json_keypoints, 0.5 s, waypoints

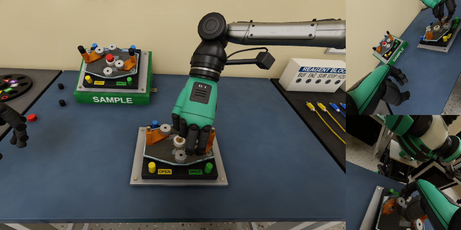R 380 -151 82, -3 2 -100, -85 52 3, 22, tips 16 29 124, 24 67 125, 6 65 125, -10 40 57, -22 41 51. L 428 205 109, 0 0 -100, -77 64 0, 21, tips 15 -28 125, 24 -65 126, 6 -64 126, -10 -40 66, -22 -39 60. Base. Head -16 32. Camera 176 -24 379, 69 -23 -69, -26 -96 6
{"right": {"points": [383.4, -153.1, 201.6, 398.2, -161.9, 81.0, 362.2, -140.0, 82.4], "thumb": [15.5, 28.9, 123.7], "index": [24.0, 66.8, 125.0], "middle": [5.8, 65.5, 124.8], "ring": [-10.0, 40.5, 56.6], "little": [-21.6, 41.4, 51.4]}, "left": {"points": [428.5, 204.2, 229.3, 412.3, 217.7, 109.4, 443.9, 191.4, 109.2], "thumb": [14.6, -28.4, 124.6], "index": [24.0, -64.6, 125.7], "middle": [6.2, -64.5, 125.6], "ring": [-10.1, -40.0, 66.2], "little": [-21.6, -38.8, 59.6]}, "base": [0.0, 0.0, 0.000], "head": [-0.273, 0.558]}

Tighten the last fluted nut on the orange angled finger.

{"right": {"points": [383.0, -148.8, 201.3, 400.3, -140.8, 80.5, 358.4, -160.7, 82.1], "thumb": [14.9, 25.3, 123.7], "index": [23.7, 66.1, 124.7], "middle": [5.8, 68.1, 124.9], "ring": [-10.0, 40.5, 58.6], "little": [-21.6, 40.4, 52.4]}, "left": {"points": [428.5, 204.2, 229.1, 412.2, 217.7, 109.2, 444.0, 191.3, 109.0], "thumb": [14.7, -27.8, 124.5], "ring": [-10.2, -40.2, 65.6], "little": [-21.3, -38.8, 59.7]}, "base": [0.0, -0.2, -0.001], "head": [-0.275, 0.556]}
